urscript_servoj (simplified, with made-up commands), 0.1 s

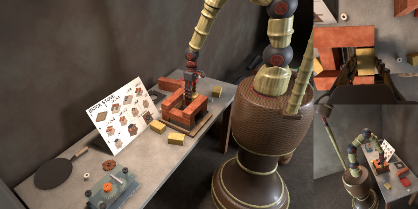R joints 14 8 44 107 0 21 12, 447 -102 149, 1 0 -100, -44 -90 0, 54. Torso joints 256. Base. Camera 356 1072 949, 21 -78 -59, -98 -20 -9
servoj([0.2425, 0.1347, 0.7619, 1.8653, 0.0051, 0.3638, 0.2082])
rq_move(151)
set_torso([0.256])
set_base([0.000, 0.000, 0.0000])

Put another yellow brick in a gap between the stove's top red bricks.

servoj([0.2414, 0.1323, 0.7665, 1.8689, -0.0018, 0.3486, 0.2166])
rq_move(123)
